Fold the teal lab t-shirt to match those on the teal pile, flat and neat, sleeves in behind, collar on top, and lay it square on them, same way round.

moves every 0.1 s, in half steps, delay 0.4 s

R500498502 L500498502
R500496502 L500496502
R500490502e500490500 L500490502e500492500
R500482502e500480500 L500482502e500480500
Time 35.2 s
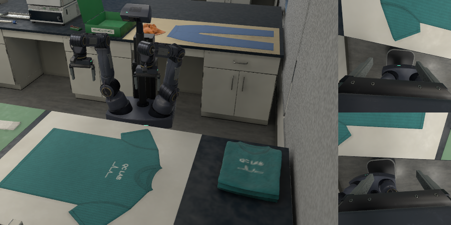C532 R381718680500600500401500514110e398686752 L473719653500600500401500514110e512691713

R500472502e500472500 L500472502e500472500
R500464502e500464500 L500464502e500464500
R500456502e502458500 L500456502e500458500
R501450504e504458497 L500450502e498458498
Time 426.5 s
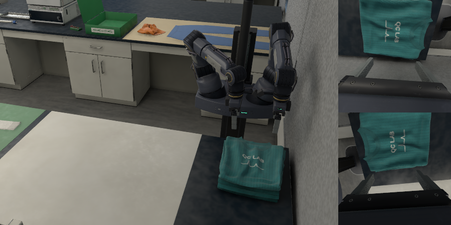C532 R577716567512599496471500404107e532645637 L619711553500600500529500596108e631631628

R474546522490500469500
R476548523492500469500e422540520
R478552523491498467500e418554519
R480554522490498463500
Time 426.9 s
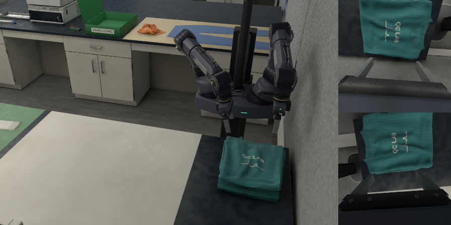C532 R571725571531595491471500404107e516646644 L619711553500600500529500596108e631631628

R480556522490500463500
R482550520489502466500
R488548519490500469500
R491550516492500471500
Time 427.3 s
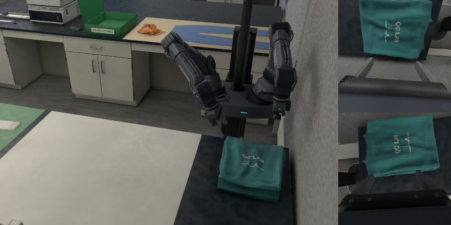C532 R566736576552584485472500404107e499657649 L619711553500600500529500596108e631631628

R496546511493500475500
R500544508494500481500
R502540508497500486500
R503538505498500488500
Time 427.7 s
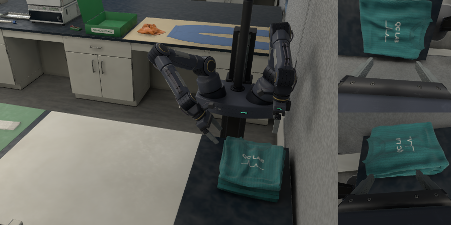C532 R562747580571567479472499404107e485675654 L619711553500600500529500596108e631631628

R503534504496500491500
R503530504496500493500
R503528504499500494500
R503524504499500494500
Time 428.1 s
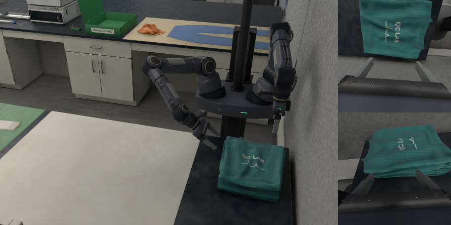C532 R562757581580556477472500404107e479691656 L619711553500600500529500596108e631631628

R502514502
hold
hold
R500498502
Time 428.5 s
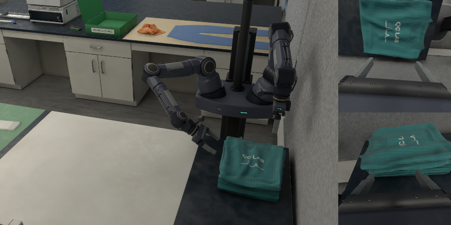C532 R562763582583551476472500404107e478700657 L619711553500600500529500596108e631631628

hold
R506500501
R510500500
R514500499
R512500498
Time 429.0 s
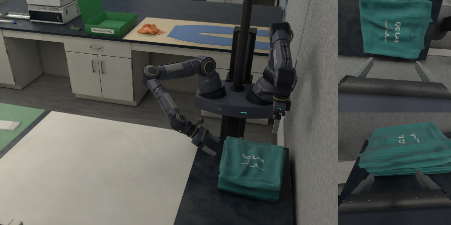C532 R562764582583550475472500404107e478700657 L619711553500600500529500596108e631631628

R512500498
R512500498
R514500499
R514500499
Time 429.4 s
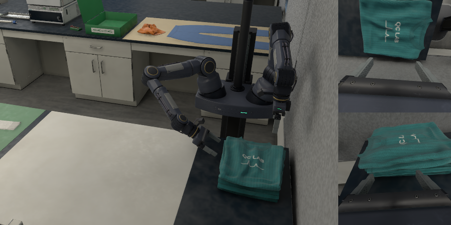C532 R564765581583550476472500404107e479701655 L619711553500600500529500596108e631631628

R512500500
R512498498
R512498498
R512498498
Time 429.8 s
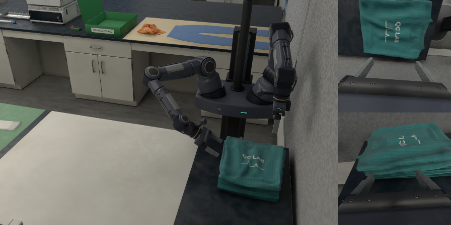C532 R566765581583550475472500404107e479701654 L619711553500600500529500596108e631631628

R514500499
R514498499
R512498500
R512498498
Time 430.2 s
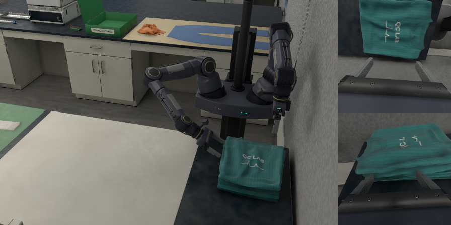C532 R569765580583550475472500404107e480701652 L619711553500600500529500596108e631631628

R512500498
R512498498
R512498500
R514498499
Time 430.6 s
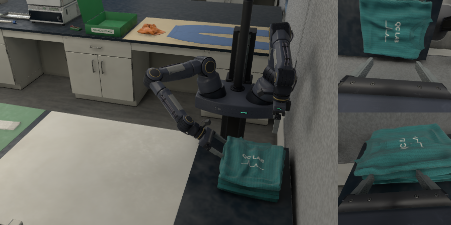C532 R571765579583550475472500404107e482701650 L619711553500600500529500596108e631631628

R512500500
hold
hold
hold
